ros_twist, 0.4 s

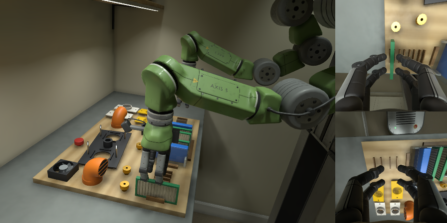R 410 -196 138, 0 0 -100, 3 100 0, 29, tips 18 -22 146, 18 23 147, -18 23 147, -18 -23 146. L 430 271 103, 0 1 -100, -2 -100 -1, 20, tips 18 18 147, 18 -18 146, -18 -18 147, -18 18 146. Base. Camera 352 730 473, 12 -91 -39, -98 -17 10

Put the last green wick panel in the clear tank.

right_twist: {linear: {x: 0.000, y: 0.000, z: 0.000}, angular: {x: 0.00, y: 0.00, z: 0.00}}
right_gripper: {position: 0.029}
right_thumb: {thumb_x: 0.000, thumb_y: 0.000, thumb_z: 0.000}
right_index: {index_x: 0.000, index_y: 0.000, index_z: 0.000}
right_middle: {middle_x: 0.000, middle_y: 0.000, middle_z: 0.000}
right_ring: {ring_x: 0.000, ring_y: 0.000, ring_z: 0.000}
left_twist: {linear: {x: 0.005, y: -0.001, z: -0.008}, angular: {x: 0.00, y: 0.00, z: 0.00}}
left_gripper: {position: 0.014}
left_thumb: {thumb_x: 0.000, thumb_y: -0.007, thumb_z: -0.001}
left_index: {index_x: 0.000, index_y: 0.007, index_z: -0.001}
left_middle: {middle_x: 0.000, middle_y: 0.010, middle_z: -0.003}
left_ring: {ring_x: 0.000, ring_y: -0.008, ring_z: -0.001}
cmd_vel: {linear: {x: 0.000, y: 0.000}, angular: {z: 0.000}}
